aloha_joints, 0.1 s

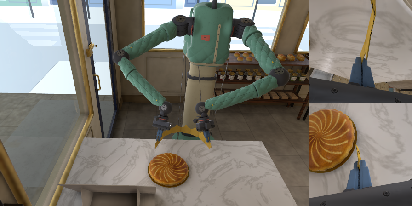R joints 66 52 -97 101 29 -60 -90, 824 -329 82, 56 -15 -81, -30 -96 -2, 1. L joints 75 19 -110 94 37 -81 -59, 794 -12 85, 53 26 -81, -47 88 -3, 1. Torso joints 928. Base. Camera 1921 -239 1083, -83 -9 -55, -12 99 1
[1.304, 0.327, -1.923, 1.646, 0.645, -1.416, -1.032, 0.01, 1.146, 0.903, -1.698, 1.757, 0.510, -1.046, -1.571, 0.01, 0.928, 0.000, 0.000, 0.000]

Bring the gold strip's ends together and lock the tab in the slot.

[1.331, 0.337, -1.961, 1.679, 0.575, -1.342, -1.117, 0.00, 1.156, 0.926, -1.718, 1.776, 0.458, -0.937, -1.670, 0.00, 0.928, 0.000, 0.000, 0.000]
